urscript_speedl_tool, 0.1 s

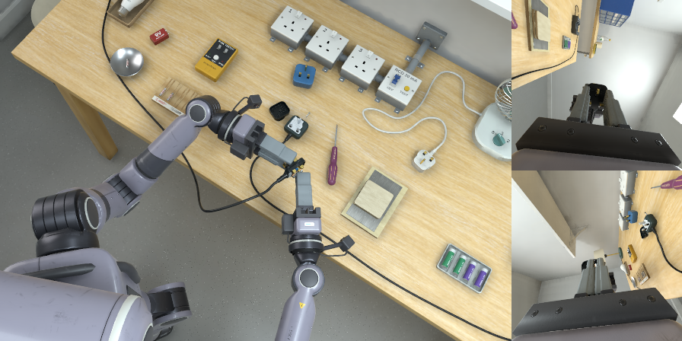R 136 1040 364, -1 -1 100, -4 100 0, 5. L 104 1027 402, 86 2 -51, 2 -100 -1, 27. Camera 1248, 3 94 34, 100 -4 0

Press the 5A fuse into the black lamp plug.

speedl(in_tool([-0.016, 0.001, 0.014, 0.00, 0.00, 0.00]), a=5) # right
rq_move(255) # right
speedl(in_tool([0.000, 0.000, 0.000, 0.00, 0.00, 0.00]), a=5) # left
rq_move(252) # left
